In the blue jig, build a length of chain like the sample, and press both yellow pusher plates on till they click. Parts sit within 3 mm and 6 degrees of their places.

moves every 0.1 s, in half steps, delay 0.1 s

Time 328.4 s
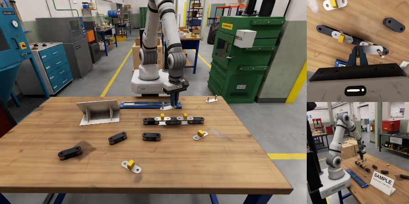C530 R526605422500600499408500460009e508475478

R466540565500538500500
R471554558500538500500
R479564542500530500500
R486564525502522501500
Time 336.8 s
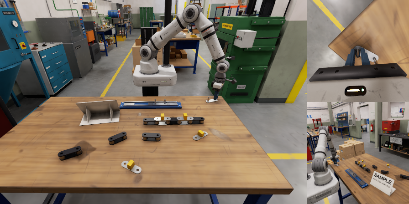C530 R611633485500600500441500419017e561502514

hold
hold
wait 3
R498484499
R496466499
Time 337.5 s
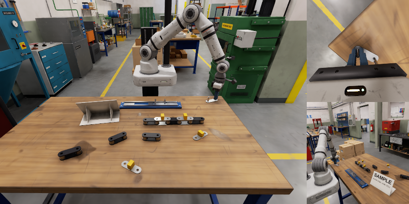C530 R611633485500600500441500419010e561502514

R484442497500502500500
R468428497499504502500
R440430493499506502500
R414444487500508500500
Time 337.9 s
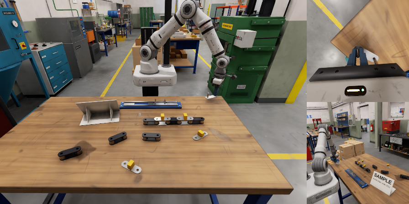C530 R608623485500600500440500420010e555495516

R396464486500508500500
R389478486500508500500
R387490486499510502500
R386496485499510502500
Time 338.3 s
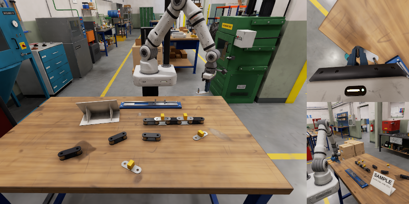C530 R589615482501600500436501423010e541484517

R386498485499508502500
R386498485499508502500
R387498486499510502500
R387500486500510500500
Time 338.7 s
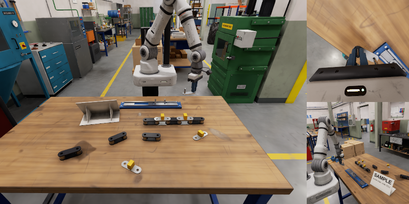C530 R565615479501600500431500428010e529479516

R386500485500510500500
R386498485499510502500
R386498485499508502500
R387498486499508502500
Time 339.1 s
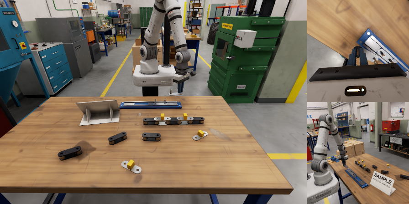C530 R542615476501600500426501433010e517475515

R386500483499510502500
R386500483499510502500
R386502483501508502500
R386504483499508502500
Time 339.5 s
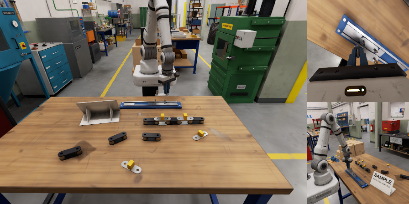C530 R522615474501600500422501437010e506473514

R388512484499510502500
R394520486499510502500
R412530489501508502500
R434538489499506502500
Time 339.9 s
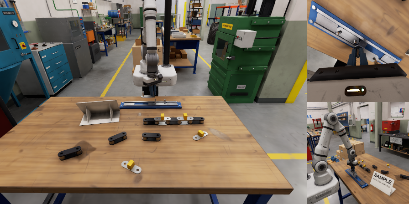C530 R497617471501600500418501443010e495474510

R462538493
R482530497
hold
R500504500
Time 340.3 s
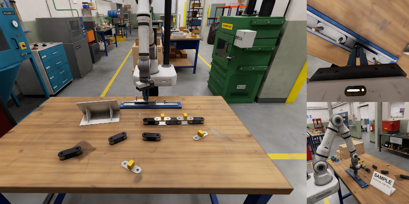C530 R488624469500600500417500445010e490478502

hold
hold
hold
R496508501501500504500
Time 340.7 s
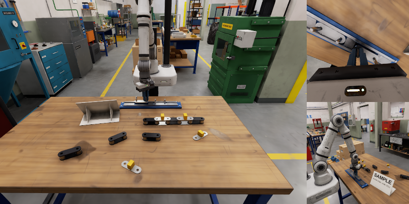C530 R488625469500600500417500445010e490479501

R496516499502500509500
R498524499500500508500
R501522498498500506500
R504516501
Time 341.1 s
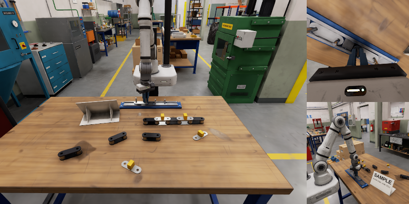C530 R487629469496600500417496445010e491481498

R504508499
R504504501502500494500
R500504500501500490513
hold
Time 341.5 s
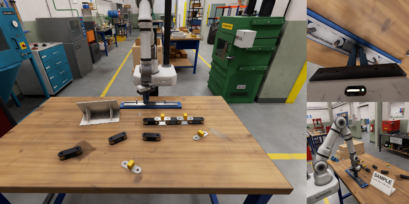C530 R488630469497600500417498445010e491482495

R500502500499500498500
hold
hold
hold
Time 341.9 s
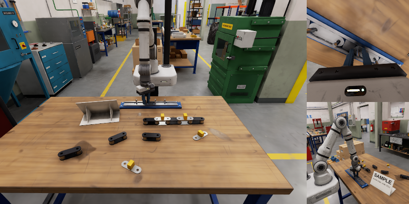C530 R488630469500600500416500445023e490483495

hold
R500486500
R498466499500500500529
R498440499500498500500
R495420496500494500500
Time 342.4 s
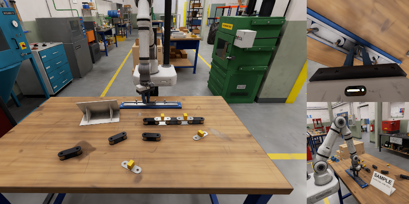C530 R488628469500600500416500445023e490481498

R487404488500486500500
R476398474500480500500
R460408459500474500500
R444424444502468501500
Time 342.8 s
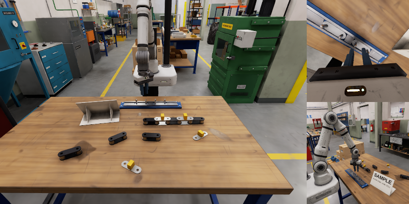C530 R485609467500600499421499438024e490472515

R431448430502464501500
R423468421500462500500
R419486420500460500500
R417494420500460500500
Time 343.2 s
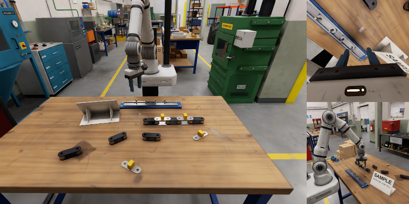C530 R472597454500600500438500421052e485471516

R418500418500462500500
R418502418500462500500
R418502418499462502500
R417500420498462501500
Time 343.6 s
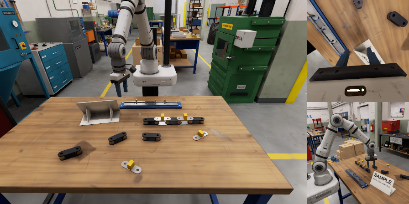C530 R455597437501600501462501407052e477478504

R420500418498462501500
R418500418500462500500
R418502418500462500500
R418502418498462501500
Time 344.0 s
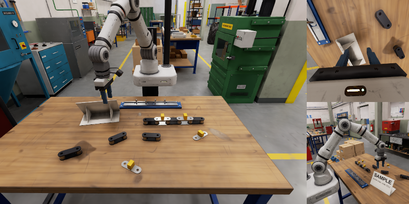C530 R439597421500600501489501401052e468488493

R419506420498462501500
R421512421499462502500
R422532423500462500500
R429552429498462499500
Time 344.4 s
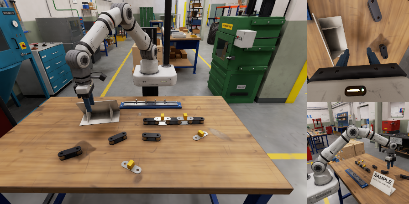C530 R422598405500600501516501401052e459503481

R442574443498468499500
R456588458498474501500
R474590474499480502500
R487580486498486501500
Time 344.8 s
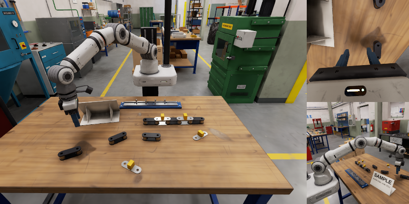C530 R411609394501600501536500407052e450525471

R498556493
R500534500500498500500
R500514500500498500500
hold
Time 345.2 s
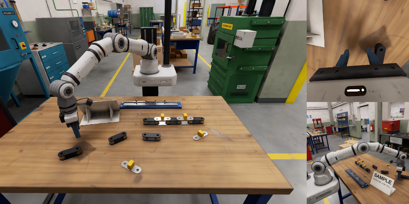C530 R408623391500600500544500410052e449534468

R500500500
hold
hold
B503500500
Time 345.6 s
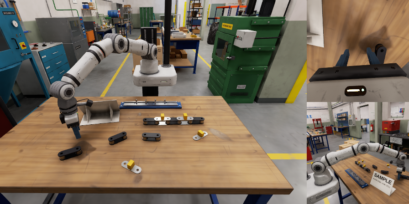C530 R408624391500600500545500411052e449535468

B510500500
B520500500
B529500500
B534500500
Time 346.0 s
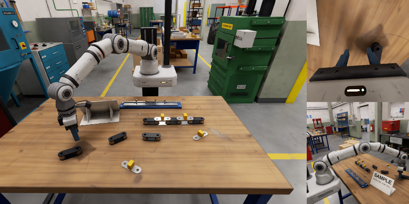C530 R408624387500600500545500411052e449535464

B535500500
B532500500
B526500500
B516500500
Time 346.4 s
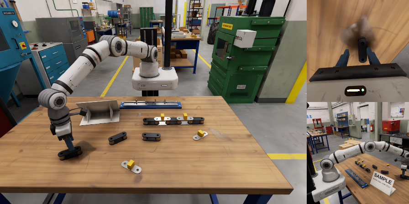C530 R408625372500600500545500411052e448535451

hold
hold
hold
hold
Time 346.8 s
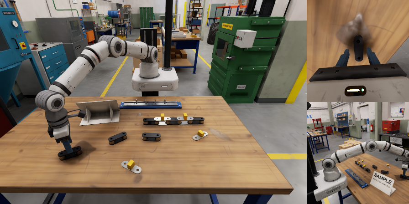C530 R408624369500600500545500411052e448535447

hold
hold
R496508499500504500500
R493518496500506500494
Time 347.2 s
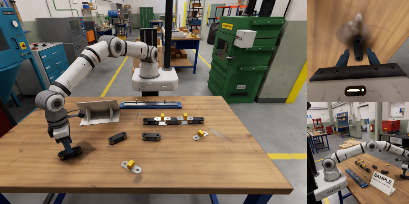C530 R408624369500600500545500410052e448535447

R493532496500506500500
R497536497500504500485
R498532499
R498520499
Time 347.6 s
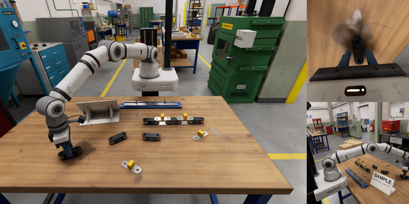C530 R407631369500600500541500409038e447540446

R500510500
hold
hold
R500498500500500500463
hold
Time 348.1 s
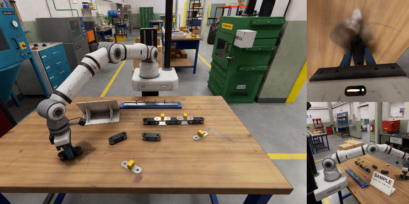C530 R407633368500600500541500409037e447542445

hold
hold
hold
hold
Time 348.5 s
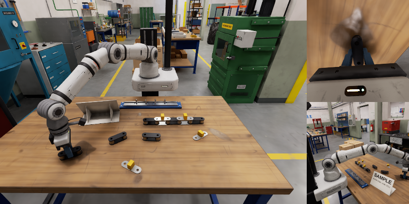C530 R407633368500600500541500409030e447542445

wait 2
R500484500
R500466500
R499436502500502500500
R503416505
R505396506499504502500
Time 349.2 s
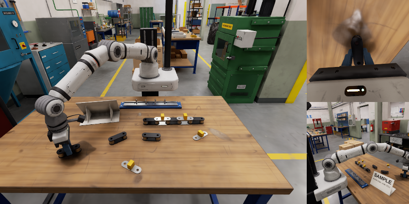C530 R407627369500600501541500409030e448538446

R507388510500504500500
R512384516500506500500
R515386525500506500500
R525390536500508500500
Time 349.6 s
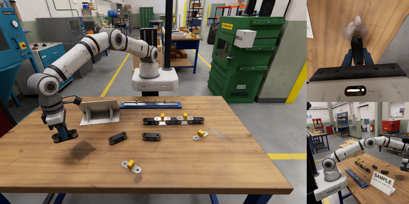C530 R408606370500600500538500407030e450525450

R532398547500508500500
R543414560500510500500
R551434573501512498500
R560458586501512498500
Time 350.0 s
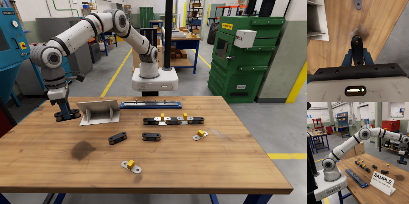C530 R414586379500600500532500405030e456505460

R564476594501512498500
R566490596502512501500
R566496594502512501500
R566498594502512501500
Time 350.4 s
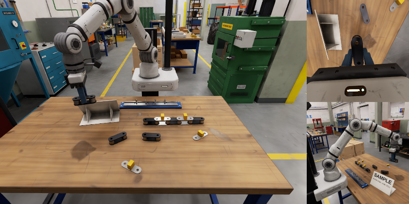C530 R427580397500600500524500403030e465487475

R566496594501514498500
R566496596501514498500
R566498596501512498500
R566502594502512501500
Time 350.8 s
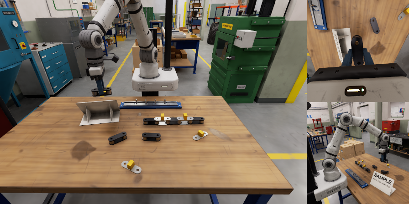C530 R440580416500600500515500401030e474475490

R567506592502512501500
R563522589500512500500
R557542583501512498500
R548568570501512498500
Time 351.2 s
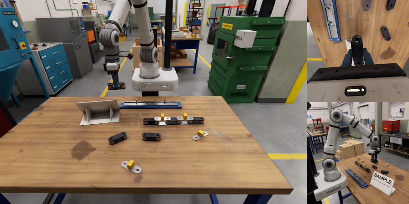C530 R452581433500600500507500400030e482468504

R538586555502510499500
R528598539502508501500
R519600527500506500500
R512592516
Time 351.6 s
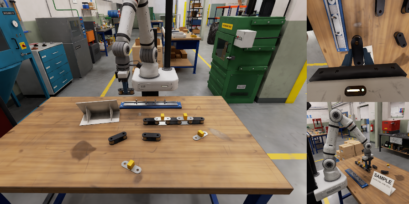C530 R462599447501600501499501400030e482469502

R505576510500502500500
R501552504500502500500
R501532502
R499514502
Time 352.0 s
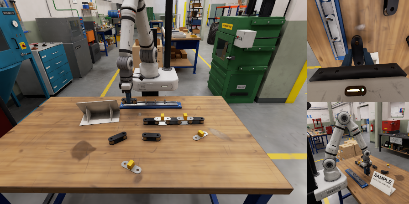C530 R464615449501600501497501400030e478475490

hold
hold
hold
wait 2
B493500500
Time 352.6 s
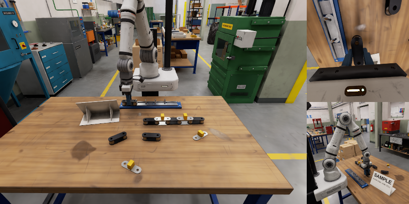C530 R464618449501600500497500400030e477476488

B480500500
R501496504 B468500500
B461500500
B460500500
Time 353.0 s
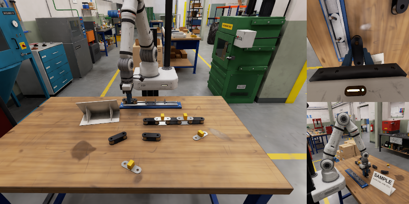C530 R464618456501600501497501400030e477476495

B465500500
B476500500
hold
hold
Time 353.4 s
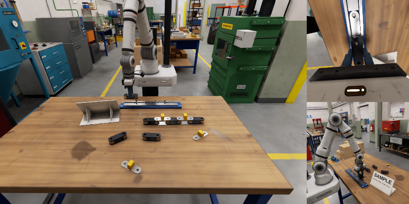C530 R464617470501600500497500400030e477476508

hold
hold
hold
hold
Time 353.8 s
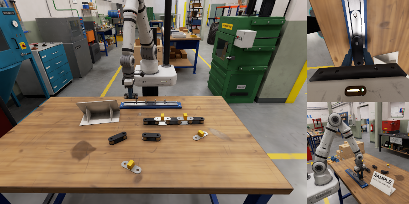C530 R464617471501600500497500400030e477476509

R501500496
R501502496
R501504496
R501506496
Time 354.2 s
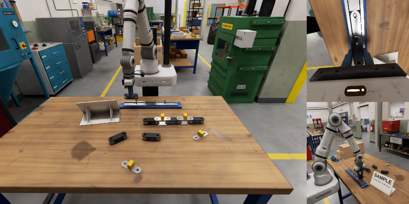C530 R464618470501600500497500400030e477476509

R501510498
R500514500
R499524502
R499532502
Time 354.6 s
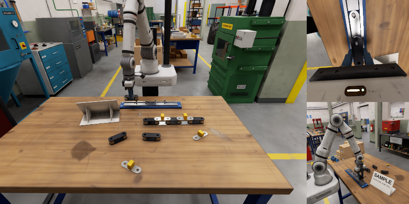C530 R464620470501600500497500400030e476477506

R500536500
R500532500
R500522500
R501514498499500502512
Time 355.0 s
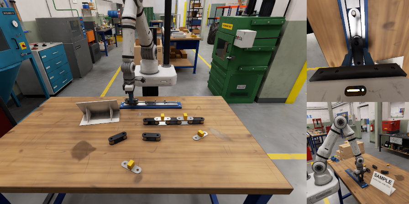C530 R464626470501600501497501400030e474481500

hold
hold
hold
hold
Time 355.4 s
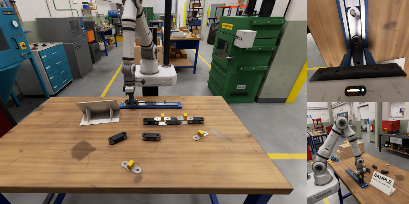C530 R464629470500600501497501400040e474483498

hold
hold
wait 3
R499498502
hold
